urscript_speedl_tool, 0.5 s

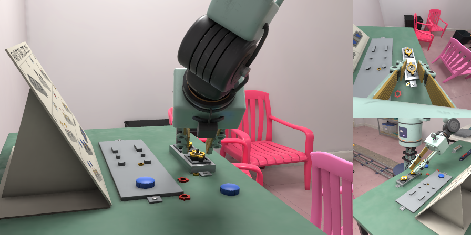R 52 235 851, -2 62 79, 100 0 2, 40. Camera 293, 0 21 98, 100 -2 0

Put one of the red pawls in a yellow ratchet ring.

speedl(in_tool([0.018, -0.013, -0.102, 0.19, -0.05, -0.17]), a=5)
rq_move(208)
